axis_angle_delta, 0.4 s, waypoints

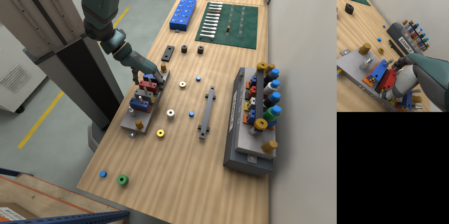R 342 105 64, 5 -8 -100, 90 44 1, 78, tips 15 0 124, 21 93 125, 4 93 125. Base. Camera 679 -115 524, -37 34 -86, 73 68 -5

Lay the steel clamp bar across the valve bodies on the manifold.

position: 0.0 0.0 6.6; rotation: 0.86 0.18 0.47 0.1; thumb: 0.0 0.0 0.0; index: 0.0 0.0 0.0; middle: 0.0 0.1 0.0
base: 0.0 0.0 0.0
